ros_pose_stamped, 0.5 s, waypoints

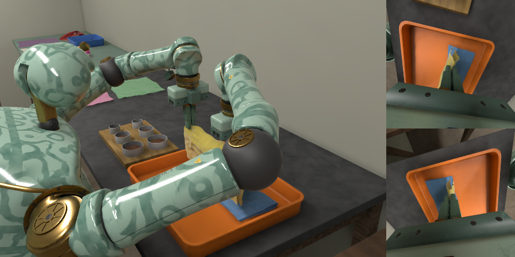R 559 -126 178, 3 0 -100, -100 1 -3, 2. L 567 119 178, 1 0 -100, 100 -2 1, 2. Base. Camera 109 -739 606, 44 80 -41, 87 -49 -4
right_pose: {position: {x: 0.5590, y: -0.1259, z: 0.1778}, orientation: {x: -0.704, y: 0.710, z: -0.011, w: 0.009}}
right_gripper: {position: 0.0023}
left_pose: {position: {x: 0.5668, y: 0.1187, z: 0.1784}, orientation: {x: 0.713, y: 0.701, z: 0.004, w: 0.002}}
left_gripper: {position: 0.0023}
base: {forward: 0.0000, left: 0.0000, turn_left: 0.000}

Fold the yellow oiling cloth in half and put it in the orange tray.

right_pose: {position: {x: 0.5674, y: -0.1256, z: 0.1302}, orientation: {x: -0.703, y: 0.710, z: -0.036, w: 0.038}}
right_gripper: {position: 0.0036}
left_pose: {position: {x: 0.5748, y: 0.1187, z: 0.1305}, orientation: {x: 0.713, y: 0.700, z: 0.030, w: 0.030}}
left_gripper: {position: 0.0036}
base: {forward: 0.0002, left: 0.0000, turn_left: 0.000}
